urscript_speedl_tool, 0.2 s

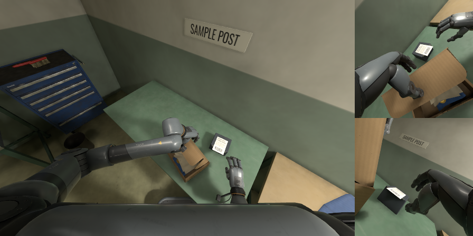R 296 709 212, 11 65 75, 13 -76 64, 50, tips 17 14 124, 27 80 125, 6 80 125, -16 80 121. L 64 602 298, -5 100 -3, -85 -6 -53, 63, tips 16 -5 124, 27 -84 125, 6 -85 125, -16 -85 121. Base. Head 0 52. Camera 836, 0 79 62, 100 0 0

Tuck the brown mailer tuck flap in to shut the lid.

speedl(in_tool([0.000, 0.000, 0.000, 0.00, 0.00, 0.00]), a=5) # right
rq_move(122) # right
set_thumb([0.000, 0.000, 0.000]) # right
set_index([0.000, 0.000, 0.000]) # right
set_middle([0.000, 0.000, 0.000]) # right
set_ring([0.000, 0.000, 0.000]) # right
speedl(in_tool([0.003, 0.015, 0.021, 0.09, 0.03, 0.00]), a=5) # left
rq_move(122) # left
set_thumb([-0.001, 0.011, -0.005]) # left
set_index([-0.001, -0.003, 0.000]) # left
set_middle([0.000, -0.001, 0.000]) # left
set_ring([0.005, 0.022, 0.000]) # left
set_base([0.000, 0.000, 0.00])
set_head([0.00, 0.00])
